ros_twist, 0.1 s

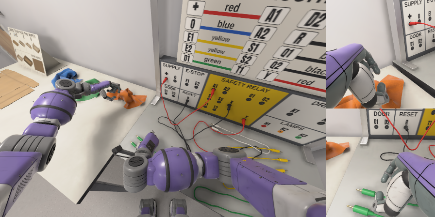R 338 95 854, 34 40 -85, 76 -65 0, 12, tips 18 28 106, 18 66 108, 7 43 74, -10 40 66. L 580 258 915, 3 -55 -84, -76 53 -38, 11, tips 17 -29 107, 17 -66 108, 7 -44 74, -10 -40 66. Base. Head 0 52. Camera 137 0 1361, 62 0 -79, 0 -100 0

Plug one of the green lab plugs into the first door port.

right_twist: {linear: {x: 0.017, y: 0.021, z: -0.022}, angular: {x: 0.08, y: 0.21, z: 0.05}}
right_gripper: {position: 0.012}
right_thumb: {thumb_x: 0.000, thumb_y: 0.000, thumb_z: 0.000}
right_index: {index_x: 0.000, index_y: 0.000, index_z: 0.000}
right_middle: {middle_x: 0.000, middle_y: 0.000, middle_z: 0.000}
right_ring: {ring_x: 0.000, ring_y: 0.000, ring_z: 0.000}
left_twist: {linear: {x: 0.000, y: 0.000, z: 0.000}, angular: {x: 0.00, y: 0.00, z: 0.00}}
left_gripper: {position: 0.011}
left_thumb: {thumb_x: 0.000, thumb_y: 0.000, thumb_z: 0.000}
left_index: {index_x: 0.000, index_y: 0.000, index_z: 0.000}
left_middle: {middle_x: 0.000, middle_y: 0.000, middle_z: 0.000}
left_ring: {ring_x: 0.000, ring_y: 0.000, ring_z: 0.000}
cmd_vel: {linear: {x: 0.000, y: 0.000}, angular: {z: 0.00}}
head: {pan: 0.00, tilt: 0.00}
